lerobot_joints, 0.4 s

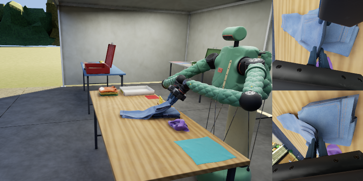R joints 50 36 -64 130 -148 96 173, 655 -47 135, 55 9 -83, -83 18 -53, 8. L joints 71 44 -86 127 46 -68 -18, 673 36 135, 47 -32 -82, -83 18 -54, 8. Torso joints 679. Base. Camera 1439 1424 644, -30 -92 -25, -95 30 3
{"right_j1.pos": 49.6, "right_j2.pos": 36.1, "right_j3.pos": -64.1, "right_j4.pos": 129.6, "right_j5.pos": -148.4, "right_j6.pos": 96.0, "right_j7.pos": 173.2, "right_grip.pos": 7, "left_j1.pos": 71.0, "left_j2.pos": 44.0, "left_j3.pos": -86.0, "left_j4.pos": 126.8, "left_j5.pos": 46.1, "left_j6.pos": -68.4, "left_j7.pos": -18.3, "left_grip.pos": 7, "t1.pos": 679.0, "forward.pos": 0.0, "left.pos": 0.0, "turn_left.pos": 0.0}

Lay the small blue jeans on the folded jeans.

{"right_j1.pos": 45.3, "right_j2.pos": 35.4, "right_j3.pos": -64.4, "right_j4.pos": 131.2, "right_j5.pos": -154.3, "right_j6.pos": 96.7, "right_j7.pos": 173.0, "right_grip.pos": 4, "left_j1.pos": 68.2, "left_j2.pos": 45.4, "left_j3.pos": -87.4, "left_j4.pos": 129.3, "left_j5.pos": 40.5, "left_j6.pos": -67.4, "left_j7.pos": -16.6, "left_grip.pos": 4, "t1.pos": 678.9, "forward.pos": -0.1, "left.pos": -0.2, "turn_left.pos": 0.0}
